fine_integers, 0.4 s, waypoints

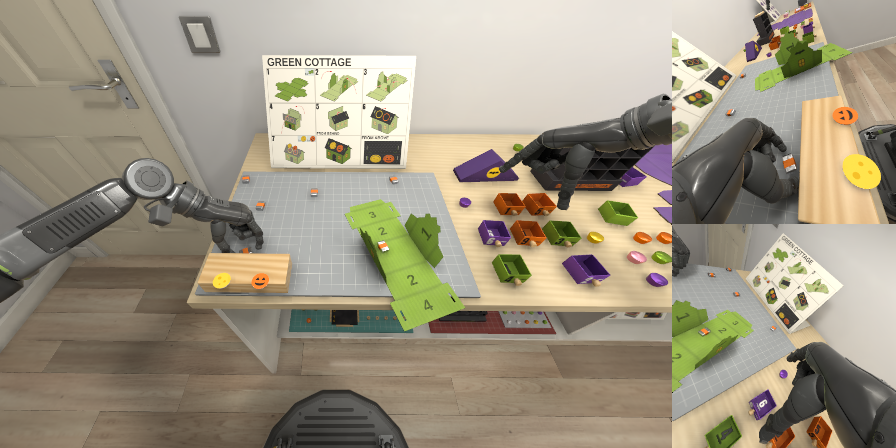R 473 -365 182, -7 13 -99, 87 49 0, 72, tips 15 -12 123, 15 106 124, 6 44 75, -10 40 66, -21 39 60. L 439 202 23, -25 -12 -96, -43 90 0, 26, tips 15 -18 124, 15 -75 126, 7 -43 74, -10 -41 66, -21 -39 59. Base. Head 0 45. Camera 108 -1 492, 65 0 -76, 0 -100 0
47297,-36509,18159,-15152,-26067,-1118,7216,1491,-1247,12269,1513,10553,12374,627,4384,7469,-1010,4017,6608,-2146,3940,5955,43882,20245,2301,6316,-28006,877,2613,1467,-1810,12433,1497,-7515,12555,662,-4331,7376,-962,-4059,6588,-2090,-3918,5942,0,0,0,-7,7871

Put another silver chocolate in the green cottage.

47306,-36497,18152,-15150,-26064,-1121,7197,1493,-1258,12351,1507,10565,12377,627,4385,7479,-1045,4019,6606,-2098,3970,5932,43879,20246,2266,6318,-28003,890,1358,1489,-2647,12448,1506,-6478,12557,658,-4339,7322,-966,-4063,6590,-2101,-3881,5991,1,8,2,10,7865
